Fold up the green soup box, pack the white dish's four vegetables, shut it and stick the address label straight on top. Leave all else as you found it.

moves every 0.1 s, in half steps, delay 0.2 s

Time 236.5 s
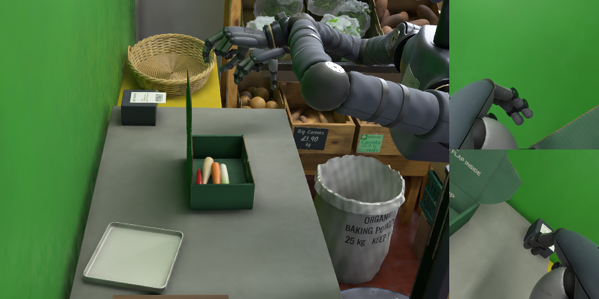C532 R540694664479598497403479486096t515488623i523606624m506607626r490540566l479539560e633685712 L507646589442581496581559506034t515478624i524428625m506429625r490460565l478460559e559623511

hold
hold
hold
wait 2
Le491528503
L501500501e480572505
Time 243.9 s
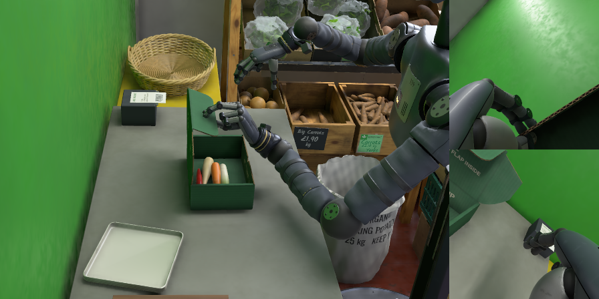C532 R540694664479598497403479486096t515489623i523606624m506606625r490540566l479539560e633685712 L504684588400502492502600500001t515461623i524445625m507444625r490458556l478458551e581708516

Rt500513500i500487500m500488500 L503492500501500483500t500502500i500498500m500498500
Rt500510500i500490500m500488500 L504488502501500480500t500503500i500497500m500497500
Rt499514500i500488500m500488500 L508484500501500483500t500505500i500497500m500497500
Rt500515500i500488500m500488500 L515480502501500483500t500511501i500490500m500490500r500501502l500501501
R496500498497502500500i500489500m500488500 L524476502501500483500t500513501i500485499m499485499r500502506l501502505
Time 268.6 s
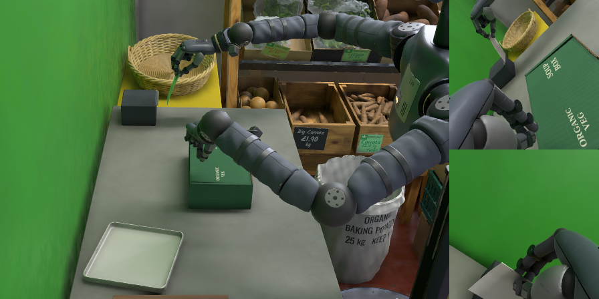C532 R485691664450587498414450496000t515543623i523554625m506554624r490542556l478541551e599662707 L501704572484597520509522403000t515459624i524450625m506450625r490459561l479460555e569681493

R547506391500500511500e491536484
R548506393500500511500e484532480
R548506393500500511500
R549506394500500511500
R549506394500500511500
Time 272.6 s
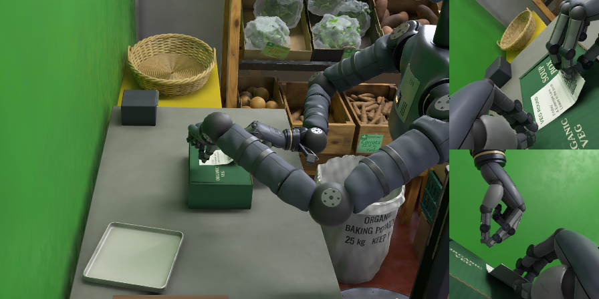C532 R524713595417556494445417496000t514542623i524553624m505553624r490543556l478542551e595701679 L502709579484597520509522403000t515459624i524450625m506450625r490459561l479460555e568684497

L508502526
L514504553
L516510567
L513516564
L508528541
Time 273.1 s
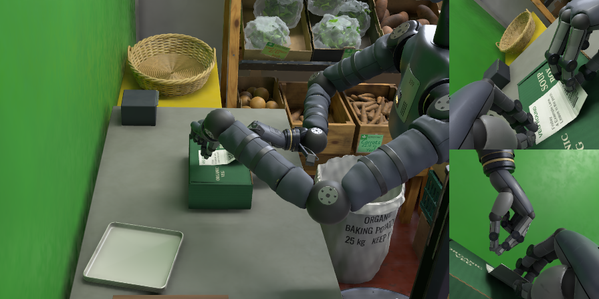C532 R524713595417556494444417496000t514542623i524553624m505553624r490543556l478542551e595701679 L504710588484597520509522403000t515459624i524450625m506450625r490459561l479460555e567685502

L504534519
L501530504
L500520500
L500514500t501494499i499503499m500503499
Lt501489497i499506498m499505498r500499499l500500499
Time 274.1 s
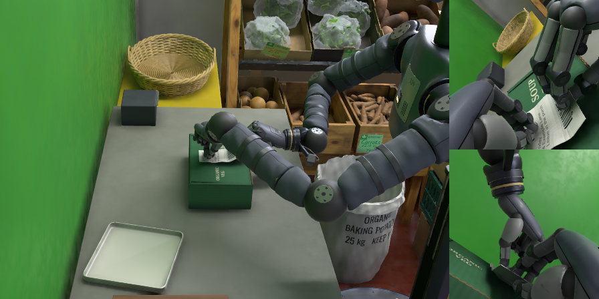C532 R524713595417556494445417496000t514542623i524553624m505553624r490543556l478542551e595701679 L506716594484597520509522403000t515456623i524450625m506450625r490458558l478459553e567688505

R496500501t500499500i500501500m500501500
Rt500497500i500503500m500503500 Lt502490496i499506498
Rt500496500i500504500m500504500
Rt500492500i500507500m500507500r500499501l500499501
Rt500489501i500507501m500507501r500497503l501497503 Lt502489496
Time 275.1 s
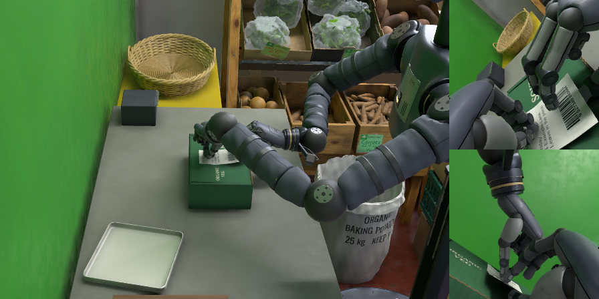C532 R523713595417556494445417496022t515527624i524564625m506564625r490540562l478539556e595701679 L505716594484597520509522403000t515456623i523450625m507450625r490457556l478458551e567688506

R497498500t499497501r500500502
R497496500t499498501r500500502l500500502
R499496501r500500502
R499496501t500501501l500500502
R501496501r500500501
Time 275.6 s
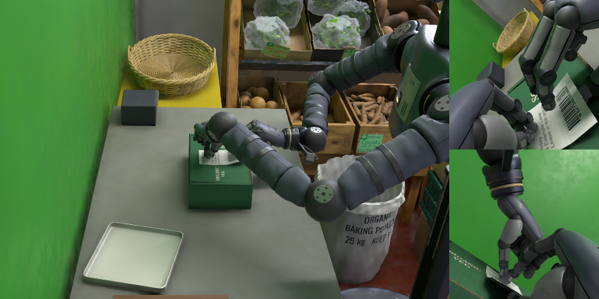C532 R523712595417556494444417496025t515525625i524565626m506564625r490540565l478539559e594701679 L505716594484597520509522403000t515456623i523450625m507450625r490457556l478458551e567688506

R507496502t500503500
R513498502
R517500501t500502500
R520500501t500501500 Lt501489496
R523500501
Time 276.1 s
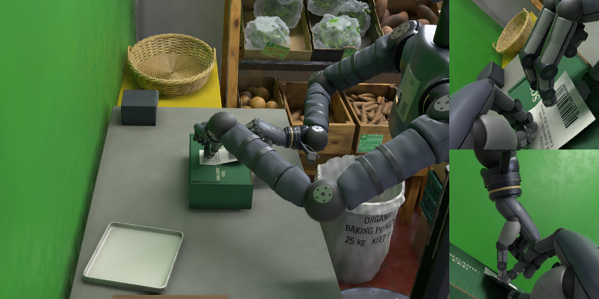C532 R525712596417556494445417496021t515528625i524565626m506564625r490540566l479539560e595701679 L506716594484597520509522403000t516455623i524449625m507450625r490457556l478458551e567688506

R527494505t499501499 Lt500491497m499505497r499499499l500500499
R532482520e509492524 Lt500498499i500504499m499502499l500499499
R528472542e515478543 L499504499t500493497i499506498m498504498l501500500
R513468564t500499500e525464562 L500494497t501491496i498508497m499506497
R498468581e533452573 L510484499
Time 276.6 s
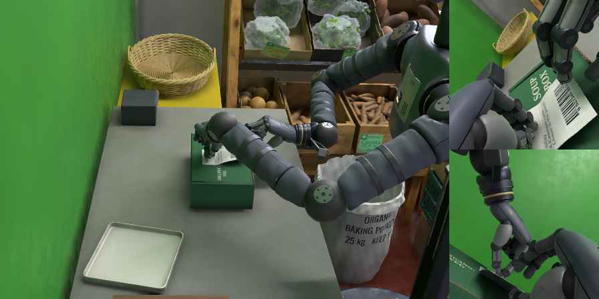C532 R532708600417556494444417496020t515530624i524565626m506564625r490540566l479539560e598700685 L506716594484597520509522403000t516455623i525449626m506449625r490457556l478458550e567688506

R487470589e535442576 L531486501t501489496m500506497
R482472590e541438574 L542498502m500506497l499500500
R480474590e546438567 L531514501l499500500
R478476591e549436561 L514520501l500499500
R477476593e550434554 L504514499l501500500
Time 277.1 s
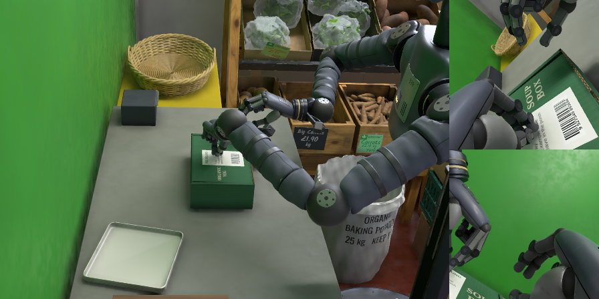C532 R529700626417556494444417495021t515529624i524565626m506564625r490540566l479539560e609684704 L513716594484597520509522403000t515455623i524450625m506450625r489457556l477458551e569689502

R480476587 L503502500
R482480574 L506490500
R485484555 L517482501
R495492527 L541482500t501490496e507496478
L554494502
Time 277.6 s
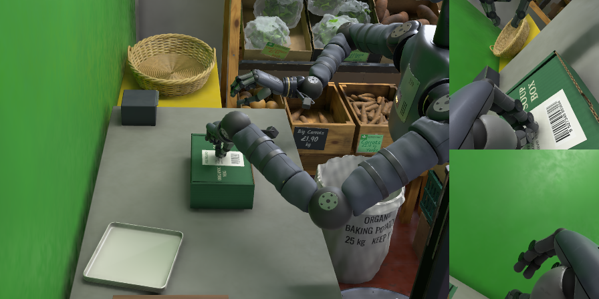C532 R524695645417556493444417496021t515529624i524565626m506564625r490540566l479539560e621670715 L515714594484597520509522403000t515455623i524450625m506450625r489456556l478458551e570690501

R501498499 L538510500
L516520499
L501518501
L499514501
Lt501496499i499504499m500503499r500499499l500499499
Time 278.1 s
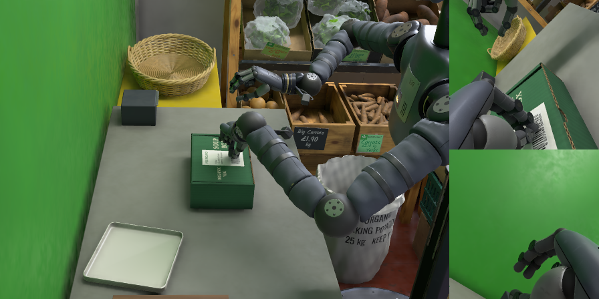C532 R524694646417556494444417496021t515529624i524565626m506564625r490540566l479539560e622669715 L522716595484597520509522403000t515455623i524450625m506450625r489456556l478458551e573691497

L500496497t500501500i499502500m500501500r500501500l501500500
L500470497t501497499i498504499m500503499r500501502l501501502
L499448482t501493497i498506498m499504498
R500500500 L502444446t501489496i498507497m500506497
L505454414m500505497
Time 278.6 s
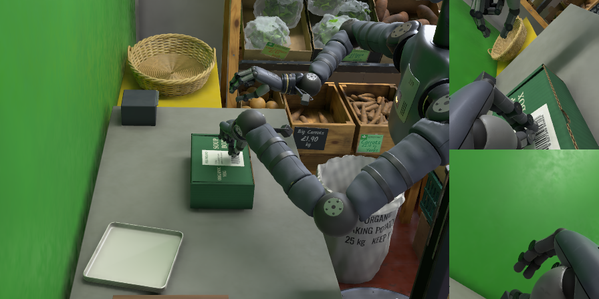C532 R524694646417556494444417496021t515529624i524565626m506564625r490540566l479539560e622669715 L522709592484597520509522403000t515456623i524450626m506451625r490457557l478459552e572689496

L508462397t501489496m500505497r500500499l500500499
L507468393l500499499
L505470394t501491496i498506497r500499498l500499499
L505470400t500500499i499502500m499500500r500499498l500499499
L505472411r500500501l501500501
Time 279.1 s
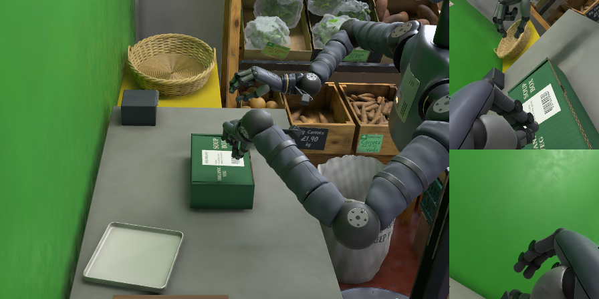C532 R524694645417556494444417496021t515529624i524565626m506564625r490540566l479539560e622669715 L524700566484597520509522403000t516455623i524450625m506451625r490457556l478458551e581683477

L504480431i499502500r500501503l501501502
L500490465t500499500r500502503l501501503
Lr500501502l501501502
L500500503r500501502
Ll500501501
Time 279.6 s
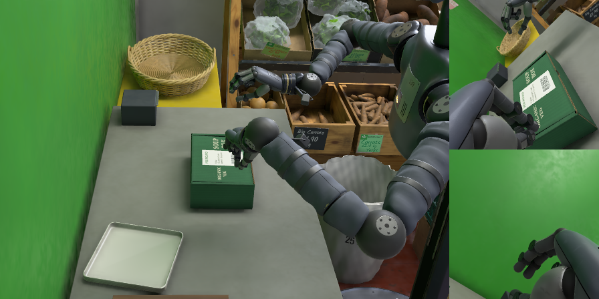C532 R524694646417556494444417496021t515529624i524565626m506564625r490540566l479539560e622669715 L524696552484597520509522403000t515457623i524450626m505450625r490458559l479459554e587680469

R503496503t500493500i500507500m500507500 L503498494t501500500i500499500m500499500l500500501
R508490514t500485500i500515500m500516500 L509490483t500510501i502490502m500488502r500500502l500500502
R512484525t500486500i500514500 L514484474t500524501i502477501m501477502l500500503e516484479
R516482529 L517482474t501527500i501469500m500476500r500500502l500500503e519482477
R514482530 L517482474t500521500i500478499m500482499r500500502
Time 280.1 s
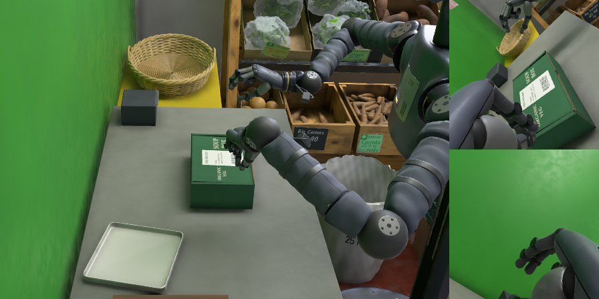C532 R526692649417556494444417496045t515517625i524577626m506577625r490540566l479539560e625667717 L526694549484597520509522403011t515467624i525442628m506439627r490459562l478460556e589678466

R513484529i500501500 L515484472i499488498m500489499r500500502l500500502
R513484529 L514484471i499497499r500500502
R513482529 L514484471t499501500i499499499r500500502
R512484525 L514486476l501501501
R507492513 L509492489r500501501
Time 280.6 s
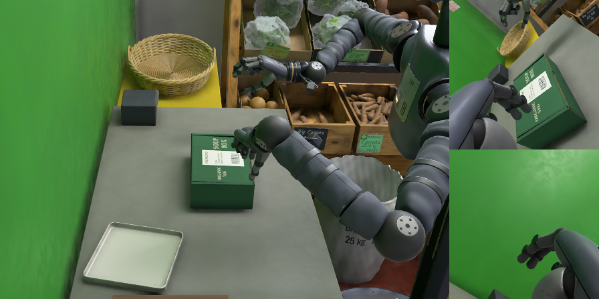C532 R529688657417556494444417496052t514513624i524580626m506580625r490540566l479539560e633659720 L530690541484597520509522403053t515487624i524420626m506420626r490459565l478460559e594674461

L503498497r500501501
hold
hold
hold
hold
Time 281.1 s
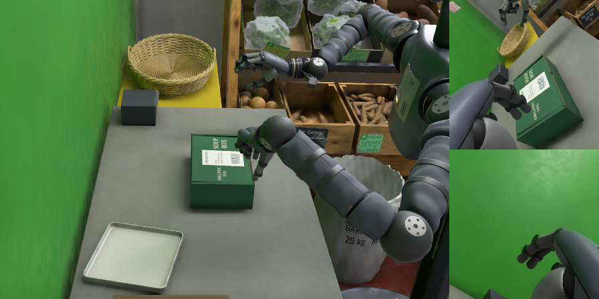C532 R530687658417556494444417496052t514513624i524580626m506580625r490540566l479539560e635658720 L531689540484597520509522403053t515487624i524419625m506420626r490460566l479461560e595673460

R503500500
hold
hold
hold
hold
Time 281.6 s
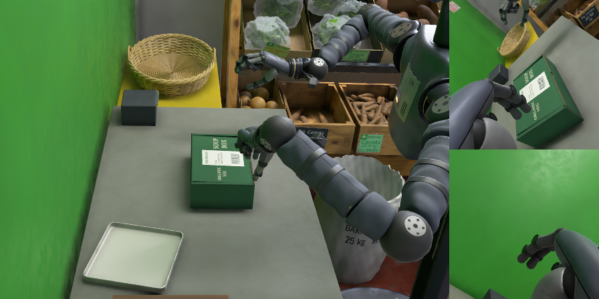C532 R530687658417556494444417496052t514513624i524580626m506580625r490540566l479539560e635658720 L531689540484597520509522403053t515487624i524419625m506420626r490460566l479461560e595673460

hold
hold
hold
hold
hold
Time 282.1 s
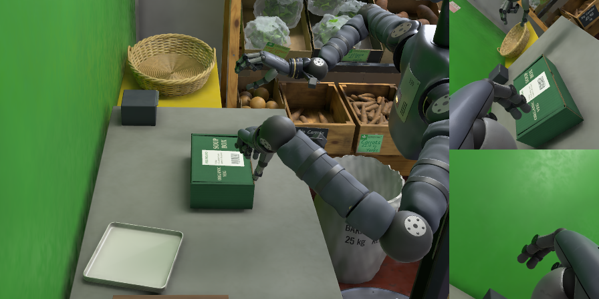C532 R530687658417556494444417496052t514513624i524580626m506580625r490540566l479539560e635658720 L531689540484597520509522403053t515487624i524419625m506420626r490460566l479461560e595673460

done
